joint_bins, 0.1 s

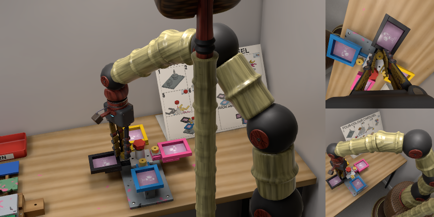R joints -42 8 27 89 0 56 95, 444 378 106, -1 0 -100, 80 60 -1, 23. Torso joints 121. Camera -799 341 1059, 84 -7 -54, -11 -99 -5

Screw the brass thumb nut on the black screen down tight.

128 129 128 127 128 129 131 24 128
